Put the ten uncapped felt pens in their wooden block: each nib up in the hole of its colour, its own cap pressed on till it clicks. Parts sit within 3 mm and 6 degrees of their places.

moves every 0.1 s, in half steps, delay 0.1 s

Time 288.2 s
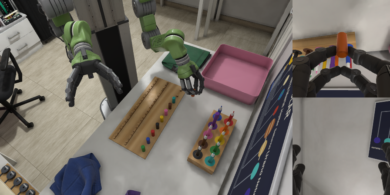C553 R455611342533521408593510535126t518426647i518574647m482574647r482426647e407658440 L548675389540581457573500568010t518513646i518488646m482494644r482505644e496667480

L571444410500494500500
L574450408499494498500
L575462405499492498500t500488495
L573474406499492498500
L563494420
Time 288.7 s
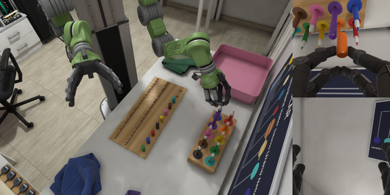C553 R455611342533521408593510535126t518426647i518574647m482574647r482426647e407658440 L569663362543581461567500574010t518513646i518488646m482494644r482505644e514653445

L549512439497496499500
L527526464
L512530485
L502522499
hold
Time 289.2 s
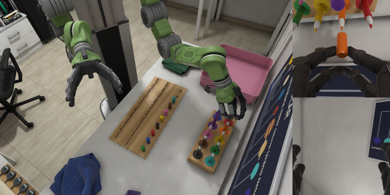C553 R455611343533521408593510535126t518426647i518574647m482574647r482426647e407658440 L577667353544581461566500575010t518513646i518488646m482494644r482505644e518649440

hold
hold
L498500501
hold
L498502501502500499500
L497508499503500501500
